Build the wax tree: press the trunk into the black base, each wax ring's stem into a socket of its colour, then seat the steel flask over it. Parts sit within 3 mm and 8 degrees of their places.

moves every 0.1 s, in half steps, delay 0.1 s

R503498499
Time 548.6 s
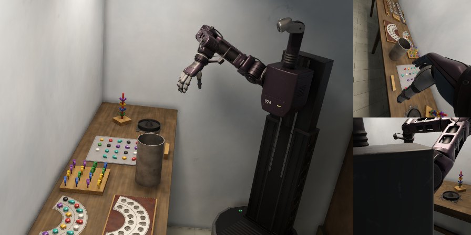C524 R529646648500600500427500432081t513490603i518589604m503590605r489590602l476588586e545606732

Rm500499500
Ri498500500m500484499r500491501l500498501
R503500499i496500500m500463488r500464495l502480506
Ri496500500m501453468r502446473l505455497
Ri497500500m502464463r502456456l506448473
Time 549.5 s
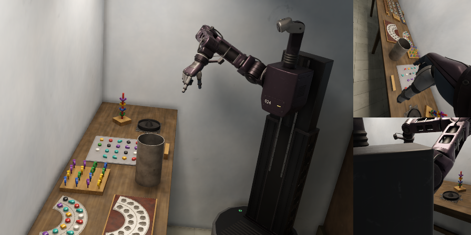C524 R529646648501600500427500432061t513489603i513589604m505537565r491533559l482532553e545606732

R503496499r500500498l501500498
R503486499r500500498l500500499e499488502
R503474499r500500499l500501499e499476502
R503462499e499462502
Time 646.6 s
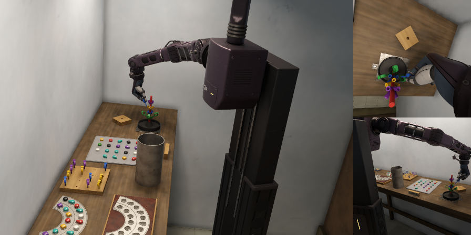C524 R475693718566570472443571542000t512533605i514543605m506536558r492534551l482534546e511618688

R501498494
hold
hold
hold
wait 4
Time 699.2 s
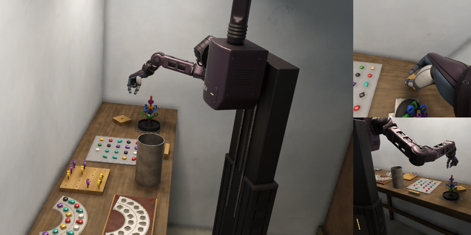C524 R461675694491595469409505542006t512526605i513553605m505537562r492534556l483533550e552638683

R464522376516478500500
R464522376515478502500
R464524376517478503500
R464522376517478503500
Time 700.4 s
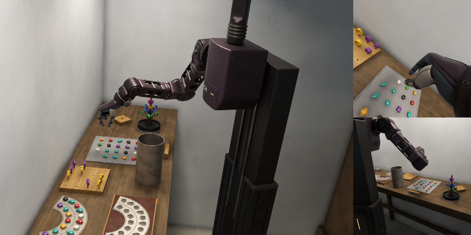C524 R439690623497600500400497498006t512526605i513553605m505537562r492534556l483533550e517658661

R467522376515476502500
R468522378515478502500
R468524378515478502500
R468524378516478500500
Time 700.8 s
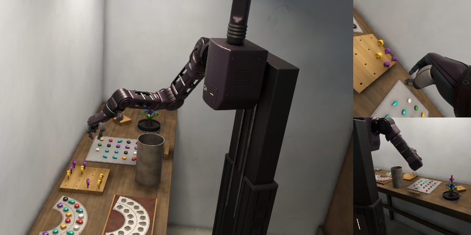C524 R433694603496599509401498484006t512526605i513553605m505537562r492534556l483533550e508662648

R472534390515480502500
R477550411512484502500
R487558442508490502500
R495552472
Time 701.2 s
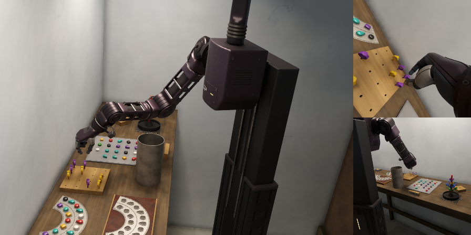C524 R427700582494598519404500471006t512526605i513553605m505537562r492534556l483533550e499662630

R501536494500498500500
hold
hold
R501500498
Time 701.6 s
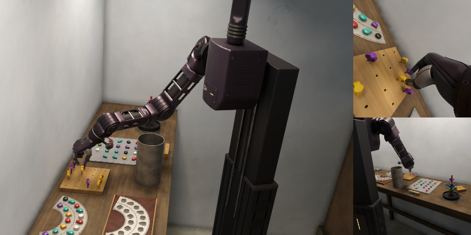C524 R426708579494598520405500469006t512526605i513553605m505537562r492534556l483533550e499663626

hold
hold
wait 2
R504500500
hold
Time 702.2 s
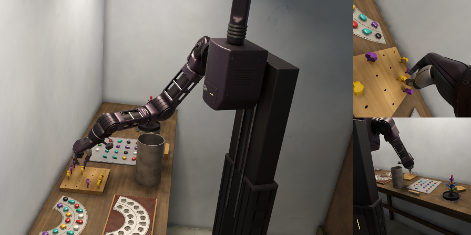C524 R426708579494598520405500469006t512526605i513553605m505537562r492534556l483533550e499663626

R504498500
R503498499
hold
hold
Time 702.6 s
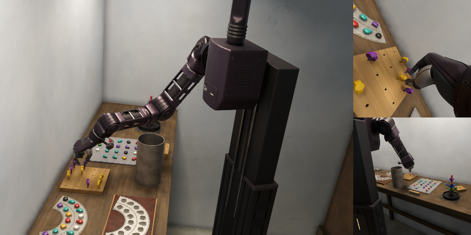C524 R427708579494598520405500469006t512526605i513553605m505537562r492534556l483533550e499663626

R503514499t500496499i499504500
R503528499
R504538498t500496500
R502536497
R501524498i500501500
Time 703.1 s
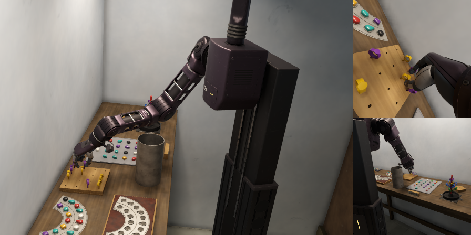C524 R427713579494598520405500469012t512522604i512556605m505537562r492534556l483533550e500664625

hold
R503500499
hold
hold
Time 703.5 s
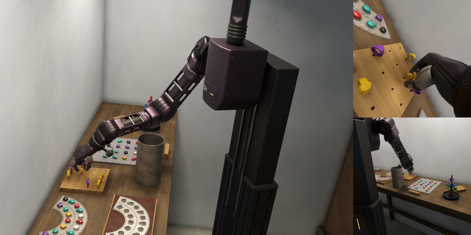C524 R427716579494598520405500469013t512522605i513556605m505537562r492534556l483533550e500664624

Rt500506500i500495500
hold
Rt500506500i500495500
Rt501506500i501495500
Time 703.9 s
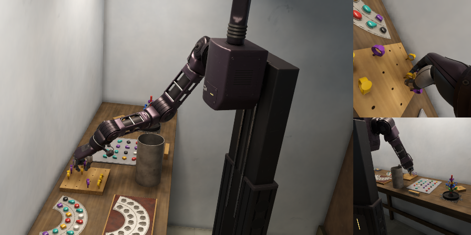C524 R427716579494598520405500469006t512526605i513553605m505537562r492534556l483533550e501664625

Rt500505500i500495500
Rt500505500i500495500
Rt500506500i501495500
Rt500506500i501495500
